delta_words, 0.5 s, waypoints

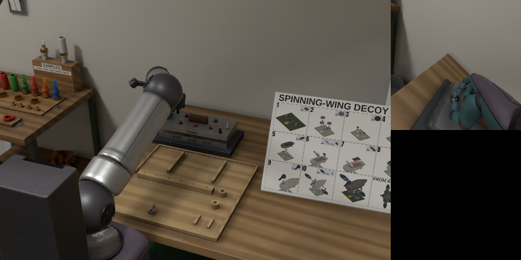R -98 873 1630, 5 100 2, 28 -4 96, 4, tips 17 33 106, 18 59 108, 6 45 63, -10 43 56, -22 42 51. Base. Camera 943, -1 49 87, 100 1 0

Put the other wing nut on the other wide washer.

R left 3 up 32 near 26 cw 4 open 16t500490500i499513499m500499506r500499505l500499504 B500500500
